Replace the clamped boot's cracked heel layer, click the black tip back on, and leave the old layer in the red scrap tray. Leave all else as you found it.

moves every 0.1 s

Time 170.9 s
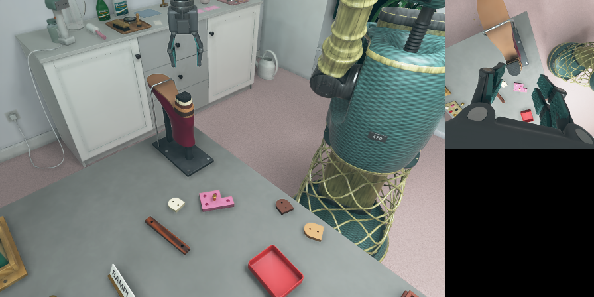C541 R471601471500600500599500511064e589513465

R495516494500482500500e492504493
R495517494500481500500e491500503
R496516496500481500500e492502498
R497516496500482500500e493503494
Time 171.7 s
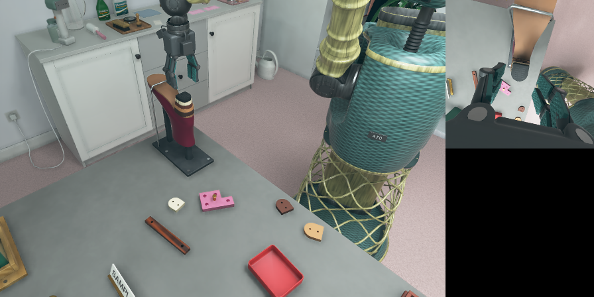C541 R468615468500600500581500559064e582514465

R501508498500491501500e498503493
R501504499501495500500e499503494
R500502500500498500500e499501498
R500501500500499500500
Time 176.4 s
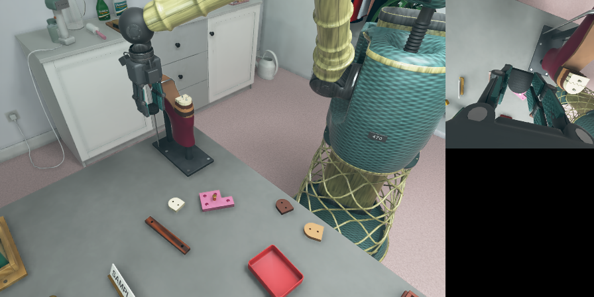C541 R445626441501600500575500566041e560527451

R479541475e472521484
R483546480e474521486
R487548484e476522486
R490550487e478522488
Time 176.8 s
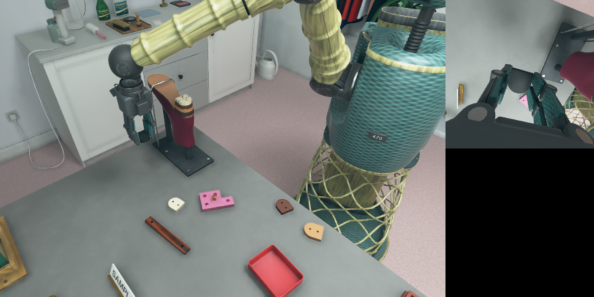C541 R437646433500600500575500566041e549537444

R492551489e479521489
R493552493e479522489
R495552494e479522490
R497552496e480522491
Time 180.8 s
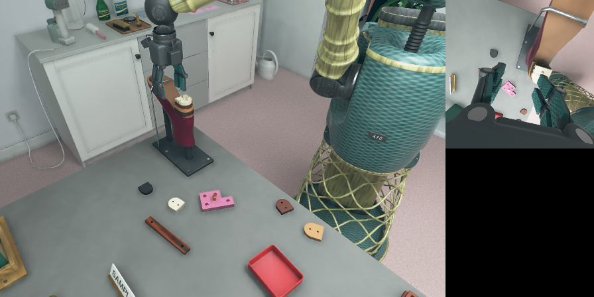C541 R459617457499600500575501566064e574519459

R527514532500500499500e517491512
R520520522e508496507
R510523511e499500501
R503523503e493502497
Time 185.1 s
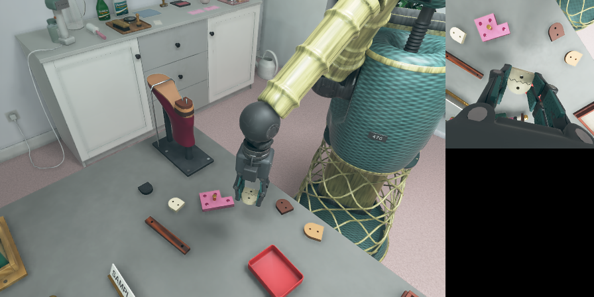C541 R520654380499600501593501464043e597525441

R523529460499515500500e482510486
R522531461499515499500e485514482
R522532462499515500500e489518478
R522534463499515500500e488519478
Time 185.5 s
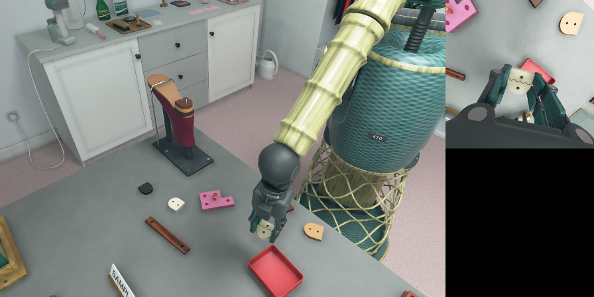C541 R529668363500600501583501444043e592531433

R521537465498515500500e484520478
R518540469499515500500e483522477
R512541478499513500500e484522478
R507540487499509500500e489522479
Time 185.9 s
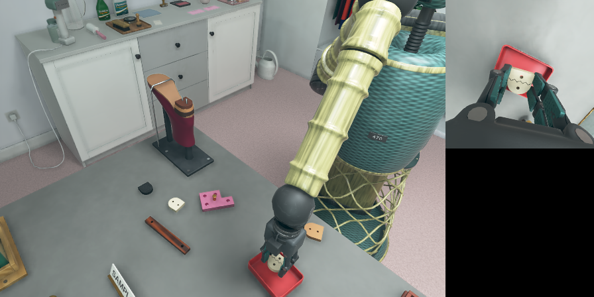C541 R536683352500600501570501429043e586541422

R503535495499505500500
R501529499
R500520500
R500512500
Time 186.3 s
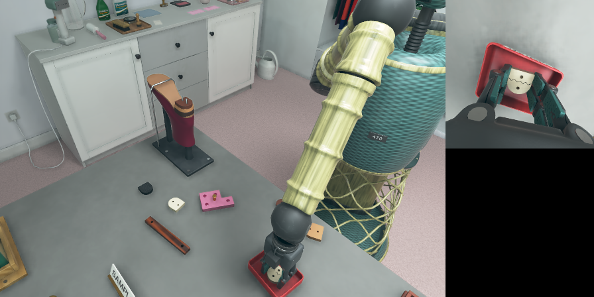C541 R537696350500600500567500426043e583548416

hold
R500505501
hold
hold
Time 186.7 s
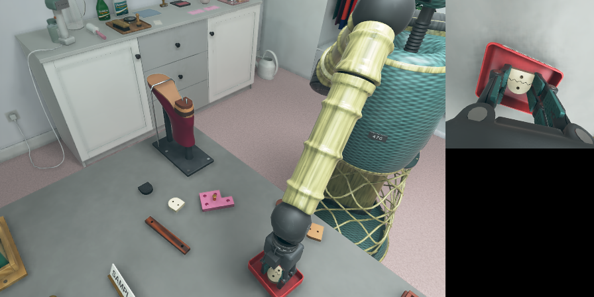C541 R537696351500600500567500426043e583548416

R500503500500500500516
R500501500
hold
R500497501
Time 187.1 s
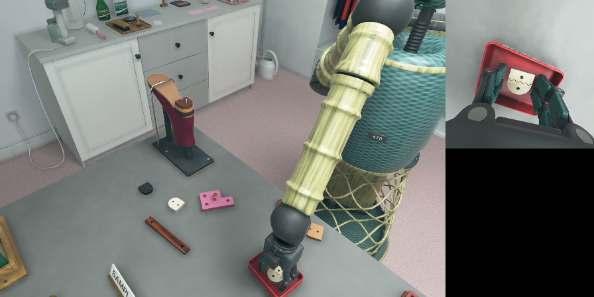C541 R537696350500600500567500426059e582548416

hold
hold
hold
R500491500
R500482500
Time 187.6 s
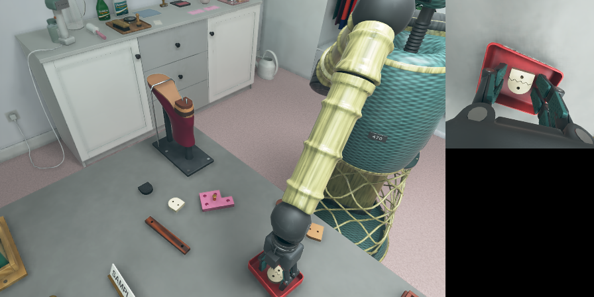C541 R537695351500600500567500426059e583547417

R500474501500501500500
R498471502500503500506
R490473508500507500500
R480477516500512500500
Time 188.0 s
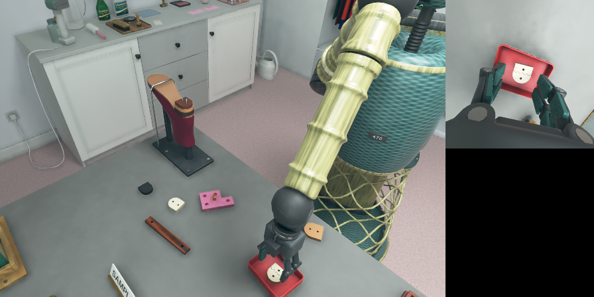C541 R535683352500600500563500422065e586541422

R471482523500516500500
R467486526500518500500
R465490527500518500500
R464493527500517500500
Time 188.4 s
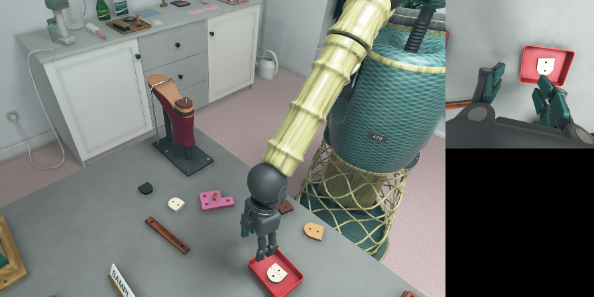C541 R523677362500600500544500410065e582537427

R464495528500517500500
R464496528501518500500
R464497528501518501500
R464498527500517501500
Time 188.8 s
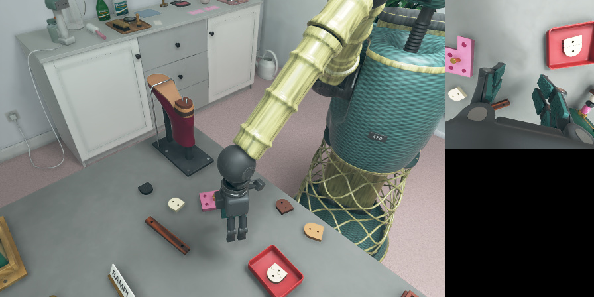C541 R507675374500600500519500402065e576536430

R464499528500517500500e487502501
R464500528500518500500e486504500
R465502528500518501500
R465503528500517501500
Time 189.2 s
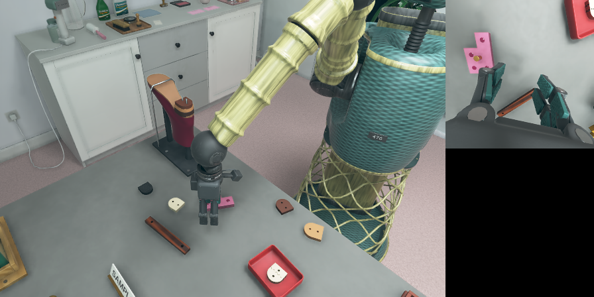C541 R489675388500600499488499401065e569537431

R464504528500517500500
R464505527500518500500
R465507527501518500500
R466510527501517501500
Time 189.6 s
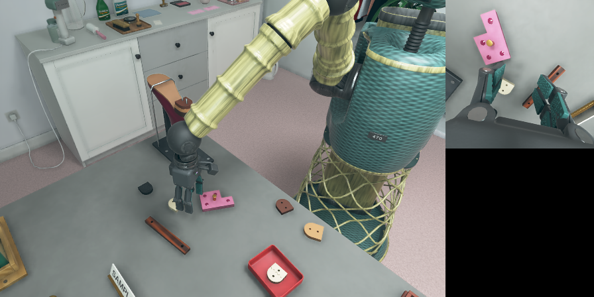C541 R474678400501600500462500407065e559541432

R468513525500516501500
R473516522500515501500
R483515514500511500500
R492512506500507500500
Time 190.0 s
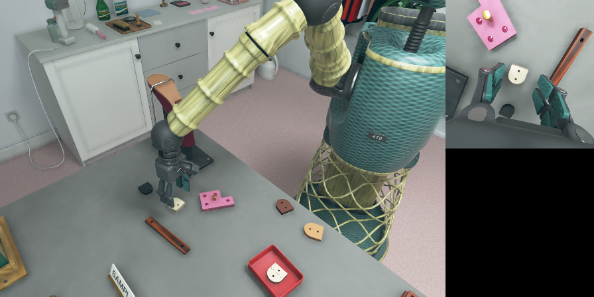C541 R463683409500600500444500417065e550546432

R497506502500503501500
R500502501500501501500
R501501500
hold
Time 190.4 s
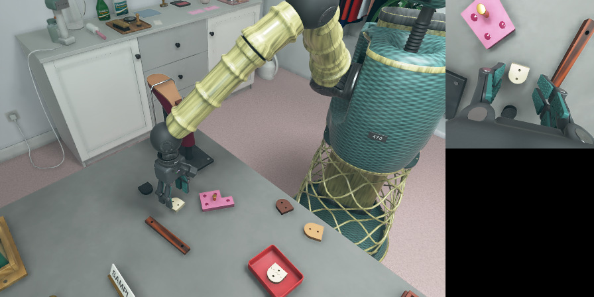C541 R461686410500600500441500420065e549547431

hold
hold
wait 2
R500507501500501500500
R501515503
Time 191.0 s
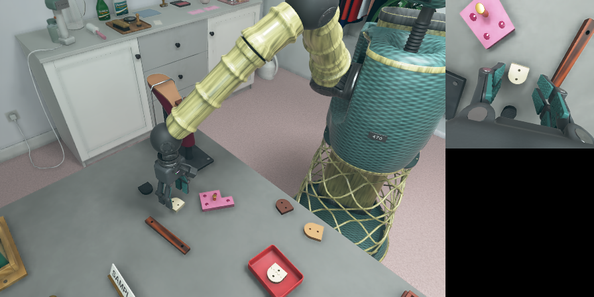C541 R461687410500600500440500420065e548548431

R501521503500501500500
R500520502
R500516501
R500511501
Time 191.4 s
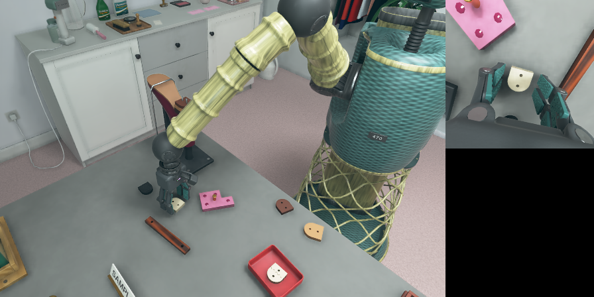C541 R461696411500600500439500420065e545552430

R501505500
R501501500
hold
R500499500500500500460
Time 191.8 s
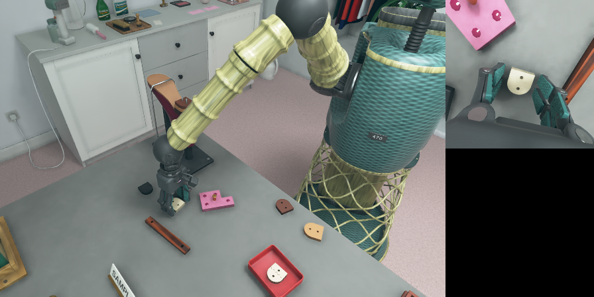C541 R462697411500600500439500420065e544552429

R500499500500500500460
R500500500500500500460e503502496
R501500500500500500460e503502496
R501500499500500500490e501500499
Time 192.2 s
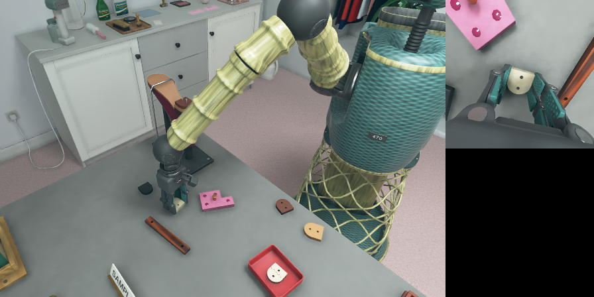C541 R462697411500600500440500420043e545553428

R500500500500500500490
R500500500500500500490
hold
hold
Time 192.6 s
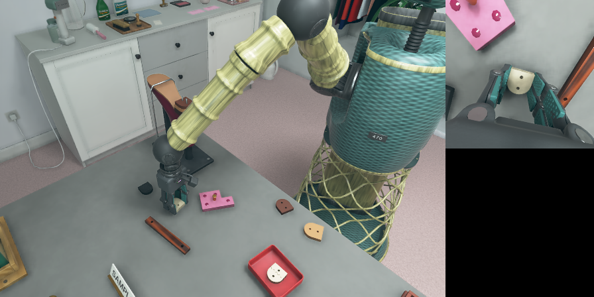C541 R462697411500600500440500420043e544553428

hold
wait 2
R500492501
R500483501500498500500
R501478500500492500500
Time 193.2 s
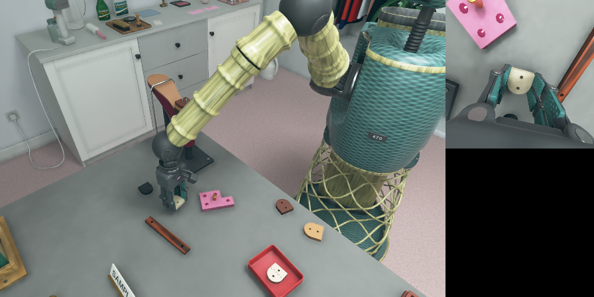C541 R462693411500600500442500419043e546551430

R501477500500486500500
R500477501500483500500
R500476502501482500500
R501475501501482500500
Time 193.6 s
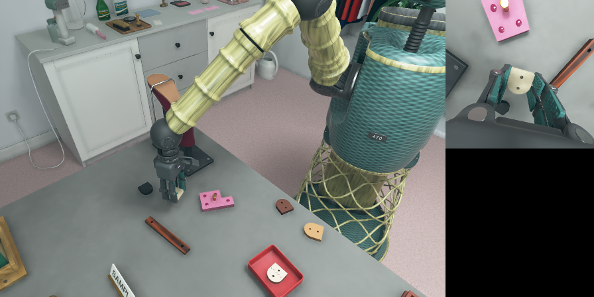C541 R462684412500600500461500408043e547544436

R501475501500482500500
R500475502500482500500
R500475503500482500500
R501475503500482500500
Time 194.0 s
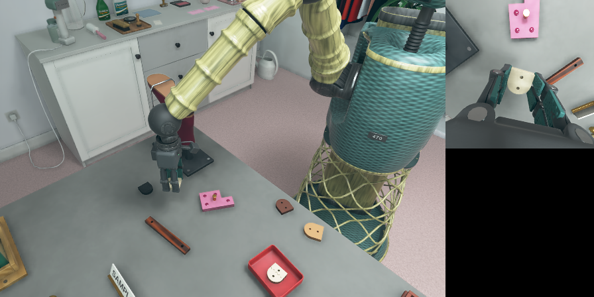C541 R462672412500600500492500400043e549537444

R501475503500482500500
R501476504501482500500
R501476504501482500500
R501476504500482500500
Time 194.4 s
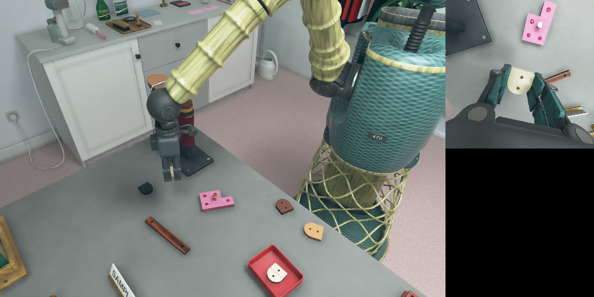C541 R462663414499600500516500401043e550531453

R501475505500482500500
R500476506500482500500
R500476506500482500500
R501476507501482499500
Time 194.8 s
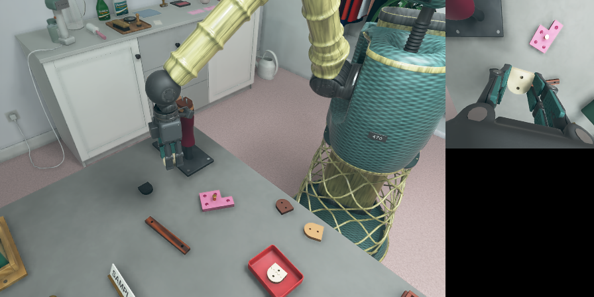C541 R462651417500600500546500411043e550525463

R502476508501482500500
R502477508500482500500
R501477510500482500500
R501478511500482500500
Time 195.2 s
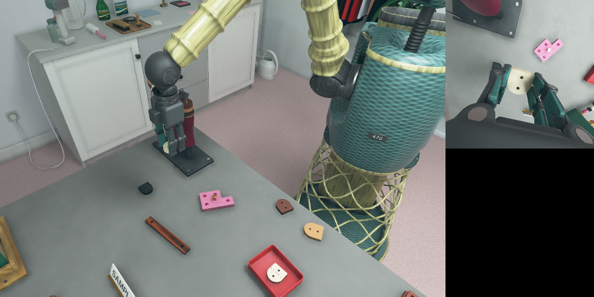C541 R463641421499600500568500427043e551521474

R501478511500482500500
R502478512501482500500
R502479513501482500500
R502481514500482500500
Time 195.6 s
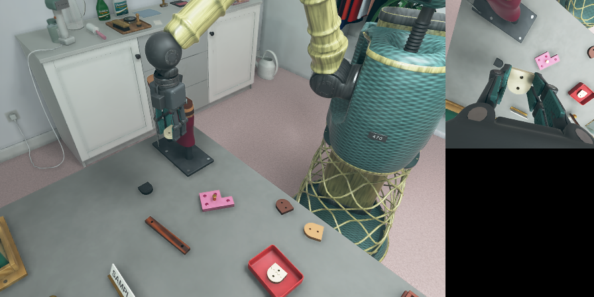C541 R463632426499600500586501449043e551517486

R502481515500482499500
R502482517501482499500
R502483518501482500500
R503484518500482500500e503496527
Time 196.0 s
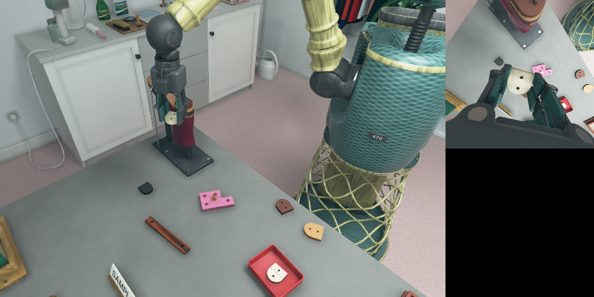C541 R464624433500600500597500474043e551516500

R503485520500482500500e510494516
R503487521501482500500e520492499
R503489521501482500500e527491487
R503491521501482500500e527492484
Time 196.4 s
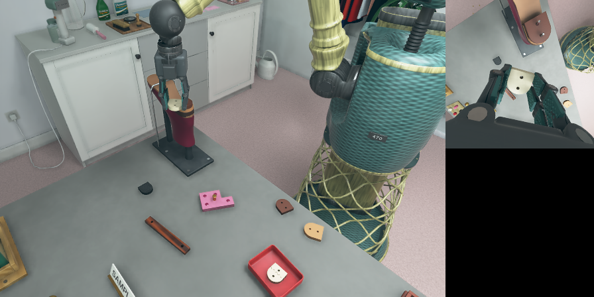C541 R465619443500600500600500502043e558512502

R503493523500481500500e524493485
R503495524500481500500e522494488
R503496524501482500500e519495490
R503499524501482500500e515497491
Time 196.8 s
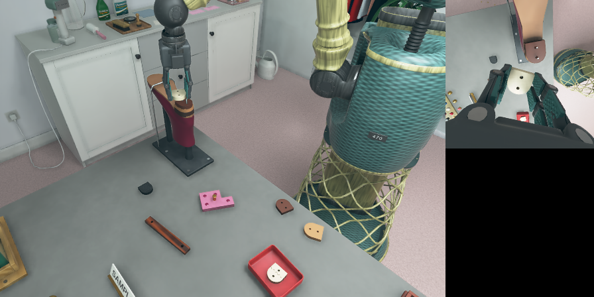C541 R466617453500600499596500529043e568510497

R503501524501482500500e513497492
R503504524501482500500e511498494
R503506523501482500500e508499495
R503508520500482500500e504500497
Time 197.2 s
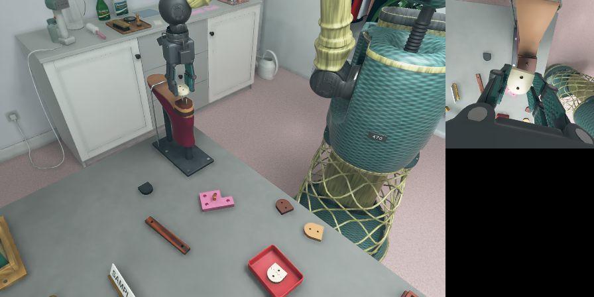C541 R468619463500600500584501554043e572509495

R502510517500484500500e502500498
R501510511500489500500e500501496
R501508504501494500500e499501492
R501505501501497500500e500501489
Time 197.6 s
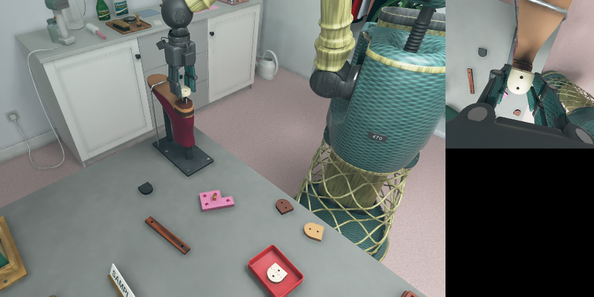C541 R468623467500600500575500566043e572509493

R501503500e502501489
Re501501494
hold
hold
hold
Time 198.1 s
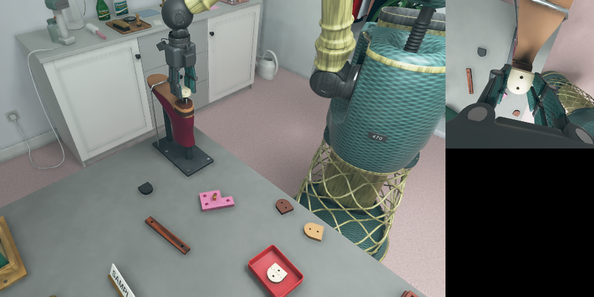C541 R468624468500600500575500566043e573509491

hold
hold
R500503500e500501494
R501507501e500502489
R501507500e501503487
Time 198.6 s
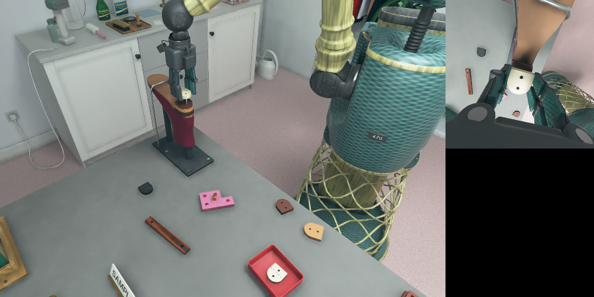C541 R468625468500600500575500566043e573510488

R501505500e501503487
R501504500e501502487
R501505500e500502486
R500507500e499503486
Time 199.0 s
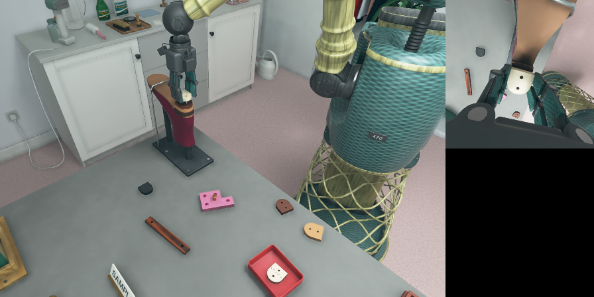C541 R468628468500600500575500566043e573511483

R500509500e499504486
R500509500e499504487
R500508500e499504487
R500504500e500503492
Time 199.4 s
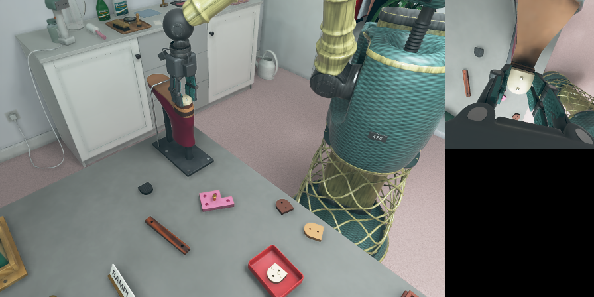C541 R468631468500600500575500566043e572512477

Re500501497
hold
hold
R500501500500500500521
hold
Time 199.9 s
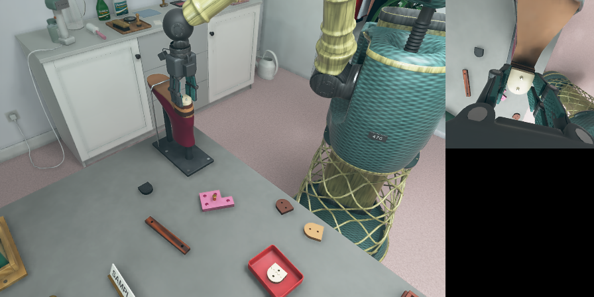C541 R468632468500600499575500566045e572512477

hold
R501500500
hold
hold
hold
